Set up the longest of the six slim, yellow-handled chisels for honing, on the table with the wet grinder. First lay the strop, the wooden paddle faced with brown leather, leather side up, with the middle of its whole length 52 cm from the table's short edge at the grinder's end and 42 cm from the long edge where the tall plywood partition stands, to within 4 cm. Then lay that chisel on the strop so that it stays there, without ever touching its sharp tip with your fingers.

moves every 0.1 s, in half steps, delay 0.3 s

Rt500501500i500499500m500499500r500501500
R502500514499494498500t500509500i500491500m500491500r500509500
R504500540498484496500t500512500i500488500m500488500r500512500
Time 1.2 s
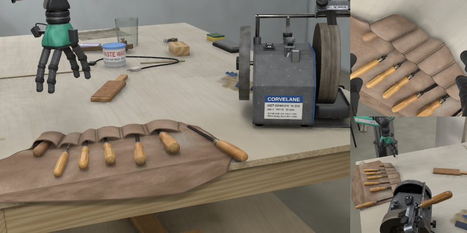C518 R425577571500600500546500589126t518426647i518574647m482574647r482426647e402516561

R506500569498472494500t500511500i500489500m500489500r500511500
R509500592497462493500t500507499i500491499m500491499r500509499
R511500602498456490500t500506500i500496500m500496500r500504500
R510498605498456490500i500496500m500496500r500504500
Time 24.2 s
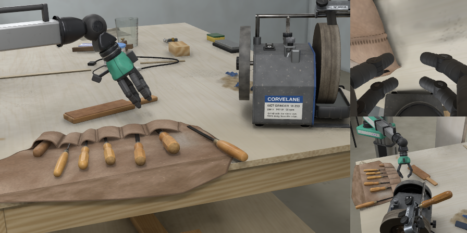C518 R476601603551586502501497600033t518474646i518522645m482522645r482477645e424549589

R569502423501542502500
R570504425502542504500
R570506425502542506500
R571508422504542505500
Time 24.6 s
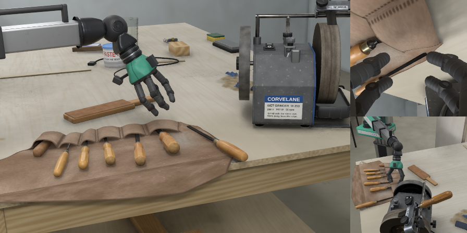C518 R491601585549586487532496595046t518469646i518531646m482530646r482469646e441549582

R571508422507542506500
R571508422508540508500
R571508422508540508500
R571510422509542507500
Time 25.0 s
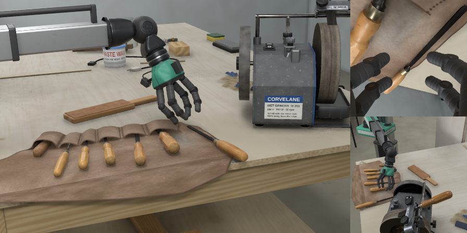C518 R507603568540588475561495579046t518469646i518531646m482530646r482469646e462549573

R568510425511540506500
R557508435509532505500
R541506452506524504500
R520502476503514501500
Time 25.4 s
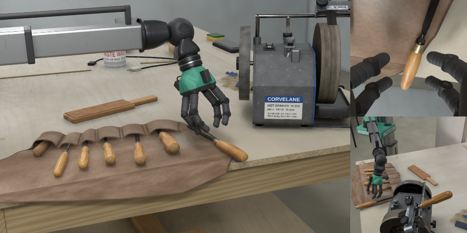C518 R522605550526592471583495556046t518469646i518531646m482530646r482469646e485549560

R508500492
hold
hold
hold
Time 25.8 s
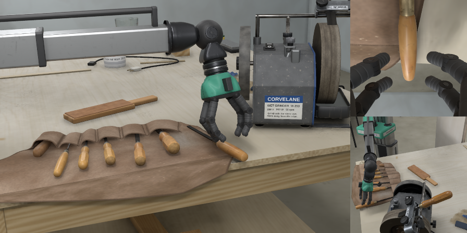C518 R529606542519594471591495542046t518469646i518531646m482530646r482469646e493549554

R500500500
R500506500
R500518500e499518498
R500532500e499532498
R500540500e499540498
R500536500e499536498
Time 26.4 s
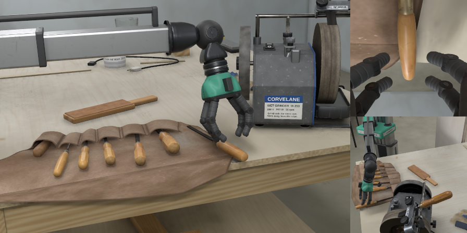C518 R529607542519594471590494542046t518469646i518531646m482530646r482469646e493550554

R500520500e499520498
hold
hold
R500500500
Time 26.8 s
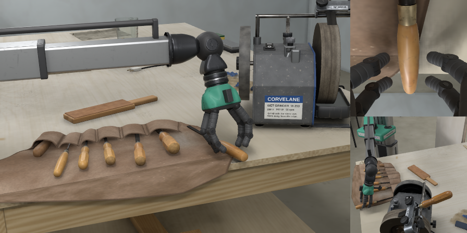C518 R529615542519594471590494542046t518469646i518531646m482530646r482469646e493557554

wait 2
Rt500505500i500495500m500495500r500504500
hold
Rt500505500r500504500
Rt500505500i500496500m500496500r500504500
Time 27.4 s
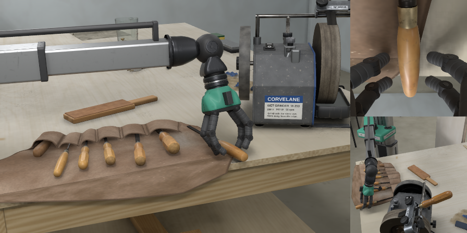C518 R529615542519594471590494542046t518469646i518531646m482530646r482469646e493557554

Rt500505500i500496500m500496500r500504500
Rt500505500i500496500m500496500r500504500
Rt500505500i500496500m500496500r500504500
Rt500504500i500496500m500496500r500504500
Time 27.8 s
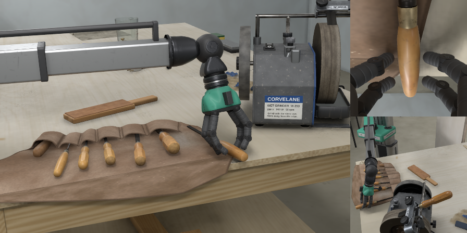C518 R529615542519594471590494542033t518477646i518525646m482525646r482474646e493557554

Rt500505500i500496500m500496500r500504500
Rt500499500i500501500m500496500r500504500
Rt500499500i500501500m500496500r500504500
Rm500501500r500504500
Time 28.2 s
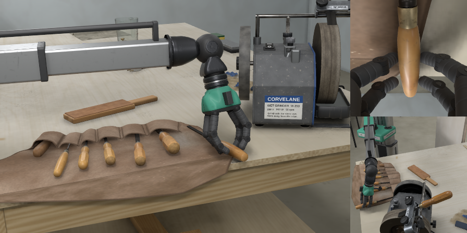C518 R529615542519594471590494542024t518481647i518521647m482520646r482479646e493557554

Rm500501500r500504501
Rt500505498i500494498m500493498r500505498
Rt500511496i500486495m500485495r500512495
Rt500511496i500485495m500484494r500513494
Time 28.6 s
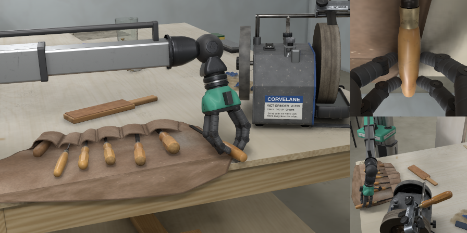C518 R529615542519594471590494542026t518480647i518522647m482519647r482483646e493557554

Rt500512496i500484495m500483493r500515494
Rt500512495i500483494m500482493r500515493
hold
Rm500483493r500515494
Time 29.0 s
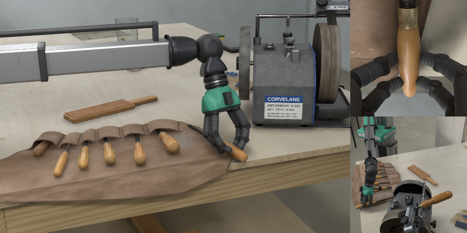C518 R529615542519594471590494542021t518482646i518519646m482516646r482485646e493557554

Rt500512495
R500496500
R500482500e499480498
R500464500e497466499
R498450501e498456501
R498446501t500513494i500482493m500482492r500516493e496456502
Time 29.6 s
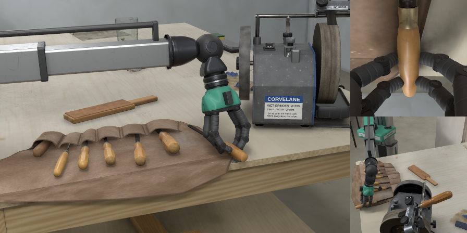C518 R530614542519594471590494542021t519482646i518519646m482516646r482486645e493555554

R500450500t500515494i500479492m500479491r500518492e498456501
R500460500t500517493i500477490m500477489r500521491e502460495
R500478500i500476490m500476489r500522490e502478495
hold
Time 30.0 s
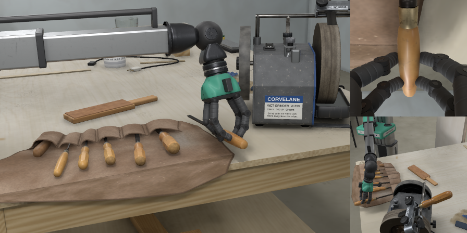C518 R529604542520593470590494542021t519483646i518519646m482516646r482486645e493545555

hold
hold
hold
R487500521502490499500
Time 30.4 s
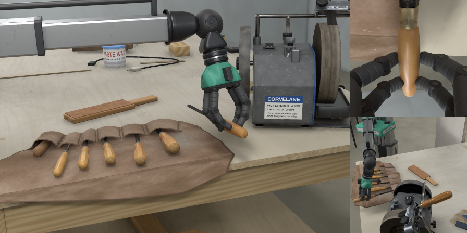C518 R529600542519594471590494542020t519483646i518519646m482516646r482486645e493542554

R471500545502478499500
R457500568500468500500
R450500582500462500500
R445500591500458500500
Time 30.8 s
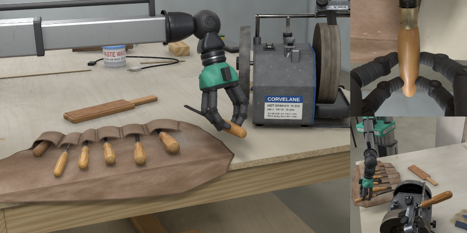C518 R526600547522594473587494550020t519483646i518519646m482516646r482486645e489543557

R445500591500458500500
R446500588500458500500
R445500591500458500500
R444500589501458502500
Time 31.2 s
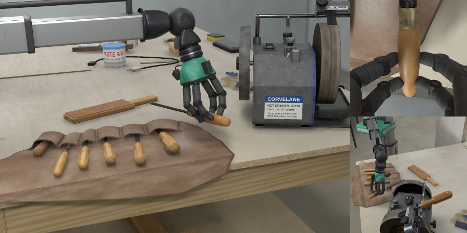C518 R515600566529594480568494573020t519483646i518519646m482516646r482486645e473543570

R447500590501458502500
R447500590502458499500
R446500588502458499500
R446500588501458502500
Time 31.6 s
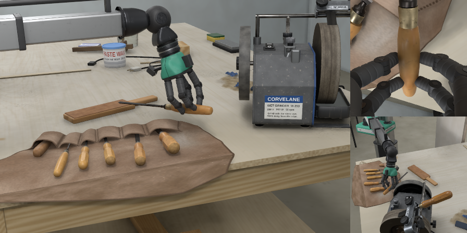C518 R503600586534594490541495591020t519483646i518519646m482516646r482486645e459543582

R447500590500458500500
R446500588500458500500
R446500588501458502500r501521491
R449500589501458502500
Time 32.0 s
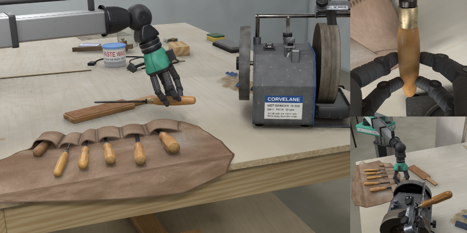C518 R491600606536593502509494599020t519483646i518519646m482516646r482486645e447543594

R447500590500458500500
R446500588500458500500t499518492i501476489
R446500588501458502500
R447500590501458502500
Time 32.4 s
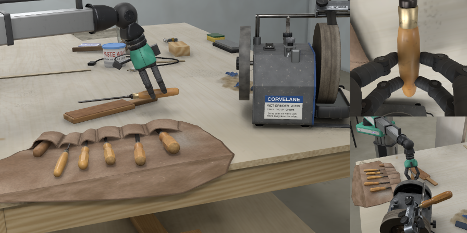C518 R479600626533593513477495597020t519483646i518519646m482515646r482485645e437543605

R450500586500460500500
R459500572502466499500
R470500552503474501500
R483500527501486502500
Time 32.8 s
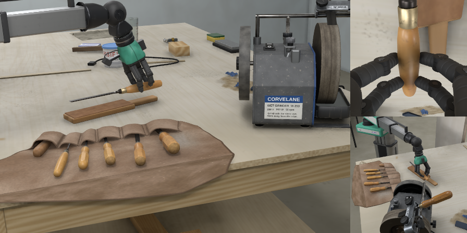C518 R467600646527594522448495585020t518483646i518519646m482515646r482486646e430543618

R495500509
hold
hold
R499504498
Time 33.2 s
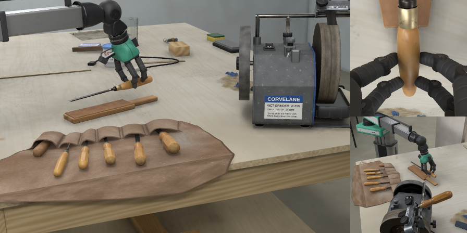C518 R463600653524593526438494578020t518483646i518519646m482515646r482486646e428543622

R499518498e498518501
R500534500e501534502
R500544500e501542502
R500542500e501542502
R500530500e501530502
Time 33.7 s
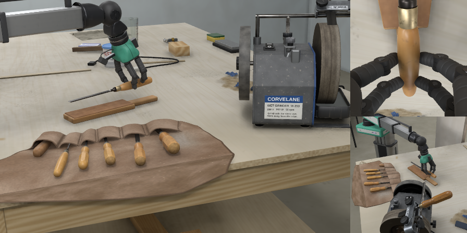C518 R463603653524593526438494578020t518483646i518519646m482515646r482486646e428546622

Re501514502
hold
hold
R500500500
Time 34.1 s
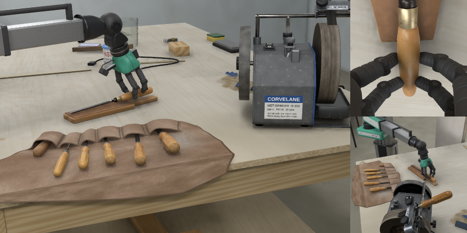C518 R463611653524593526438494578020t518483646i518519646m482515646r482486646e428553622

hold
Rt500513495i500483493m500483493r500515494
Rt500504499i500495499m500495499r500504499
Rt500499500i500501500m500501500r500499500
Rt500498500i500502500m500502500r500498500
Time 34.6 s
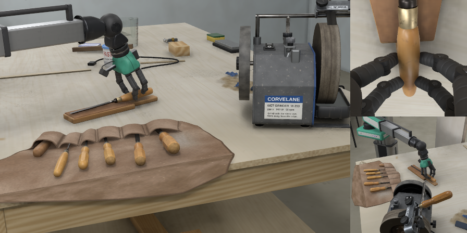C518 R463610653524593526438494578021t518483646i518519646m482515646r482485646e428553622

Rt500497500i500503500m500503500r500497500
Rt500496500i500504500m500505500r500495500
R500502500t500493500i500508500m500509500r500490500
Ri500505500
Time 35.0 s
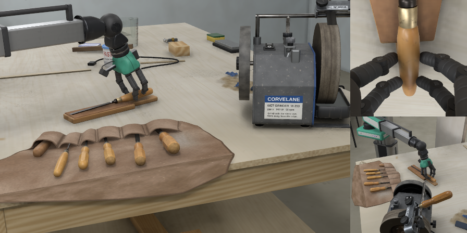C518 R463610653524593526438494578026t518480647i518522646m482518646r482483646e428553622

hold
Rm500503500r500497500
Rt500499500
hold
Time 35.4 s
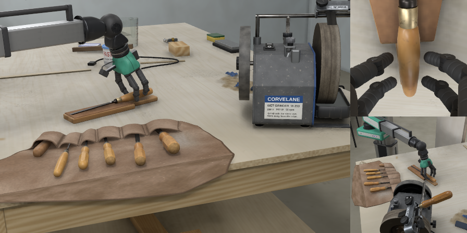C518 R463610653524593526438494578039t518473647i518528646m482526646r482474646e428553622

hold
R500498500
R500490500e498490501
R500474500e498474501
R500458500e497462499
R500448500e497456497
R500444500e494456496
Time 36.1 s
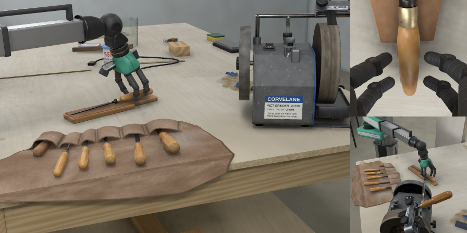C518 R463609653524594526438494578040t518472647i518528646m482528646r482473646e428550622

R500444500e494456496
R500446500e497458499
R500446500496500502500e497458499
R500452500e501458502
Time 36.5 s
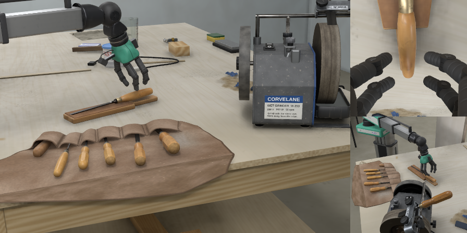C518 R463599653525593527438494578040t518472647i518528646m482528646r482473646e428540622

R500464500e506462504
hold
hold
hold
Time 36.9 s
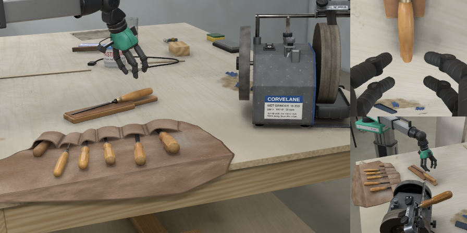C518 R463589653525593526438495578040t518472647i518528646m482528646r482473646e428531622

hold
R494500496t500499500i500501500m500501500r500498500
R468498475501500497500t500491500i500510500m500509500r500490500
R436496451499500494500t500482500i500518500m500518500r500482500
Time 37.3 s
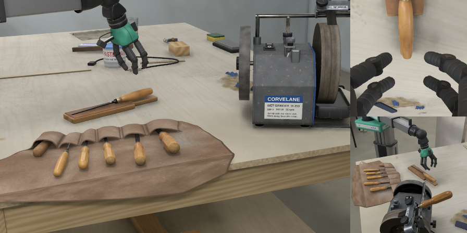C518 R463588653524594526438495578040t518472647i518528646m482528646r482473646e428530622

R420494438499500492500t500476500i500524500m500524500r500476500
R420496440499502492500t500479500i500522500m500522500r500478500
R423496441499502494500r500486500
R426496444499500494500
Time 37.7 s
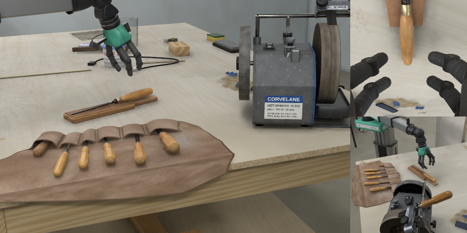C518 R454587646527593526438497578065t518459647i518540647m482540647r482460646e414530613

R455498465500500496500
R485500489
hold
hold
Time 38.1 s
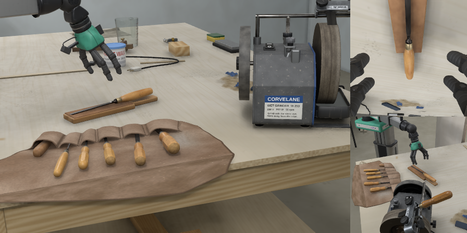C518 R437586633532591525438500579099t518442647i518557647m482557647r482443647e397530602

hold
hold
hold
hold
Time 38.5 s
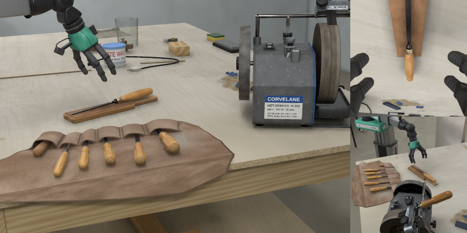C518 R437586633532591525438500579100t518442647i518558647m482558647r482443647e397530602

hold
hold
hold
hold
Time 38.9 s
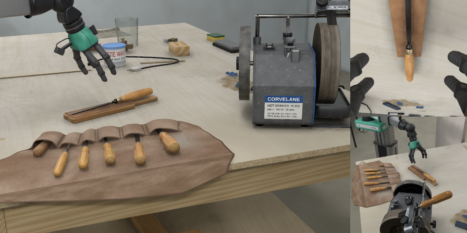C518 R437586633532591525438500579100t518442647i518558647m482558647r482443647e397530602

hold
hold
hold
hold
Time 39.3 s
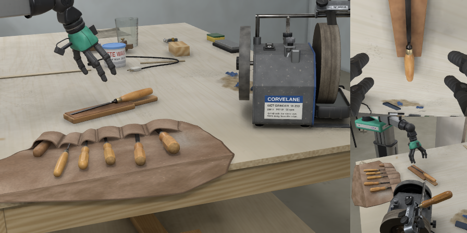C518 R437586633532591525438500579100t518442647i518558647m482558647r482443647e397530602

done
